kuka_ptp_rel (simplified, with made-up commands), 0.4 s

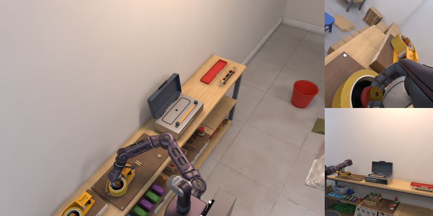R joints 107 30 -108 90 127 -50 -39, 506 2 864, 1 -1 -100, 8 100 -1, 20, tips 11 20 104, 21 51 106, 5 53 105, -8 33 51, -18 34 46. Torso joints 491. Base. Camera -246 536 2390, 41 -56 -72, -82 -56 -3

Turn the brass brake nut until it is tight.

PTP_REL {A1 21.10, A2 -9.61, A3 -26.85, A4 14.09, A5 -21.85, A6 25.12, A7 61.23}
GRIP(4.6)
SET_thumb({thumb_x 0.4, thumb_y 1.2, thumb_z -0.5})
SET_index({index_x -1.2, index_y -1.3, index_z -0.7})
SET_middle({middle_x -0.2, middle_y -1.3, middle_z -1.2})
SET_ring({ring_x 0.1, ring_y 0.9, ring_z -2.1})
SET_little({little_x -0.5, little_y -0.1, little_z -2.3})
SET_torso({t1 -1.0})
